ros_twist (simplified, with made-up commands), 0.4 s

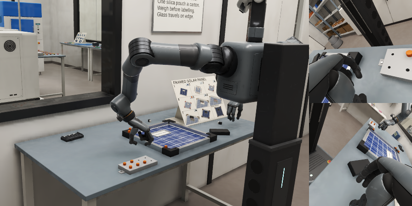R 393 -323 76, 0 0 -100, -9 100 0, 39, tips 17 19 124, 26 75 125, 6 74 125, -13 40 66. L 342 377 50, 1 0 -100, 50 87 0, 20, tips 17 -21 108, 26 -71 109, 6 -44 75, -13 -40 66. Base. Camera -882 1161 620, 80 -55 -24, -56 -83 4

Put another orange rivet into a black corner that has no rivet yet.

right_twist: {linear: {x: 0.000, y: 0.000, z: 0.000}, angular: {x: 0.00, y: 0.00, z: 0.00}}
right_gripper: {position: 0.039}
right_thumb: {thumb_x: 0.000, thumb_y: 0.000, thumb_z: 0.000}
right_index: {index_x: 0.000, index_y: 0.000, index_z: 0.000}
right_middle: {middle_x: 0.000, middle_y: 0.000, middle_z: 0.000}
right_ring: {ring_x: 0.000, ring_y: 0.000, ring_z: 0.000}
left_twist: {linear: {x: -0.220, y: 0.093, z: -0.011}, angular: {x: 0.01, y: 0.00, z: -0.68}}
left_gripper: {position: 0.019}
left_thumb: {thumb_x: 0.000, thumb_y: 0.000, thumb_z: 0.000}
left_index: {index_x: 0.000, index_y: 0.000, index_z: 0.000}
left_middle: {middle_x: 0.000, middle_y: 0.000, middle_z: 0.000}
left_ring: {ring_x: 0.000, ring_y: 0.000, ring_z: 0.000}
cmd_vel: {linear: {x: 0.000, y: 0.000}, angular: {z: 0.000}}
